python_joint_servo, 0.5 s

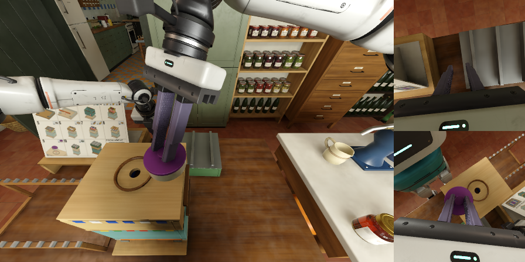R joints 113 14 -85 93 134 -85 126, 312 66 444, -31 29 -91, 69 72 -1, 26. L joints 100 29 -116 81 -88 62 50, 596 180 198, 24 -1 -97, -3 -100 0, 36. Torso joints 376. Base. Camera 152 0 649, 72 0 -69, 0 -100 0
right.servo_j([1.978, 0.245, -1.484, 1.615, 2.338, -1.480, 2.197])
right.gripper.move(0.026)
left.servo_j([1.750, 0.514, -2.022, 1.412, -1.544, 1.082, 0.878])
left.gripper.move(0.036)
torso.move(0.376)
base.move(0.000, 0.000, 0.000)

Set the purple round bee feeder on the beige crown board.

right.servo_j([1.992, 0.011, -1.526, 1.410, 2.304, -1.374, 2.325])
right.gripper.move(0.022)
left.servo_j([1.751, 0.513, -2.021, 1.411, -1.543, 1.084, 0.878])
